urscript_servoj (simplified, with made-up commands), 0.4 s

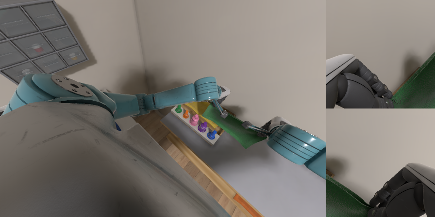R joints 83 32 -97 115 -154 87 -83, 512 -107 166, 22 -3 -98, 97 -13 22, 1, tips 15 35 125, 21 51 126, 4 50 126. L joints 38 21 -42 116 7 -87 42, 514 99 167, 21 -3 -98, -97 11 -22, 0, tips 15 -35 125, 22 -48 125, 4 -51 125. Torso joints 363. Base. Camera 101 52 582, 41 41 -82, 71 -71 0
right: servoj([1.4502, 0.5538, -1.6919, 2.0125, -2.6946, 1.5257, -1.4428])
right: rq_move(252)
right: set_thumb([0.015, 0.035, 0.125])
right: set_index([0.021, 0.051, 0.126])
right: set_middle([0.004, 0.050, 0.126])
left: servoj([0.6602, 0.3637, -0.7392, 2.0309, 0.1243, -1.5111, 0.7292])
left: rq_move(255)
left: set_thumb([0.015, -0.035, 0.125])
left: set_index([0.022, -0.048, 0.125])
left: set_middle([0.004, -0.051, 0.125])
set_torso([0.363])
set_base([0.000, 0.000, 0.0000])

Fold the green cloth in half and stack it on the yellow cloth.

right: servoj([1.4498, 0.5365, -1.6918, 2.0045, -2.6944, 1.5230, -1.4456])
right: rq_move(255)
right: set_thumb([0.017, 0.049, 0.120])
right: set_index([0.020, 0.041, 0.122])
right: set_middle([0.005, 0.045, 0.123])
left: servoj([0.6525, 0.3828, -0.7265, 2.0417, 0.1368, -1.5049, 0.7228])
left: set_thumb([0.016, -0.052, 0.120])
left: set_index([0.020, -0.040, 0.121])
left: set_middle([0.004, -0.046, 0.123])
set_base([0.000, 0.000, -0.0002])
